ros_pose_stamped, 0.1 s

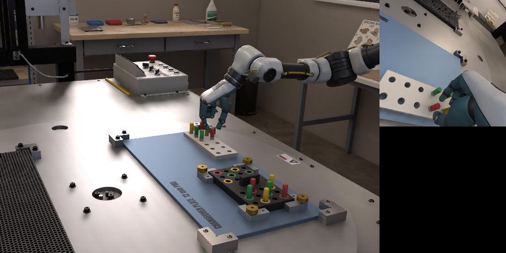R 463 -631 66, 0 0 -100, 86 -51 0, 10, tips 15 29 124, 15 64 125, 7 43 74, -10 40 66, -21 39 59. Base. Camera 1425 315 533, -64 -70 -33, -75 67 4
pose: {position: {x: 0.4631, y: -0.6311, z: 0.0660}, orientation: {x: 0.869, y: 0.496, z: -0.002, w: 0.001}}
gripper: {position: 0.0097}
thumb: {thumb_x: 0.0146, thumb_y: 0.0291, thumb_z: 0.1244}
index: {index_x: 0.0153, index_y: 0.0644, index_z: 0.1252}
middle: {middle_x: 0.0066, middle_y: 0.0431, middle_z: 0.0745}
ring: {ring_x: -0.0098, ring_y: 0.0404, ring_z: 0.0658}
little: {little_x: -0.0215, little_y: 0.0388, little_z: 0.0593}
base: {forward: 0.0000, left: 0.0000, turn_left: 0.000}

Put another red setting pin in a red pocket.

pose: {position: {x: 0.4637, y: -0.6310, z: 0.0551}, orientation: {x: 0.869, y: 0.496, z: -0.003, w: 0.002}}
gripper: {position: 0.0096}
thumb: {thumb_x: 0.0146, thumb_y: 0.0286, thumb_z: 0.1244}
index: {index_x: 0.0151, index_y: 0.0641, index_z: 0.1251}
middle: {middle_x: 0.0065, middle_y: 0.0432, middle_z: 0.0747}
ring: {ring_x: -0.0098, ring_y: 0.0403, ring_z: 0.0649}
little: {little_x: -0.0213, little_y: 0.0387, little_z: 0.0593}
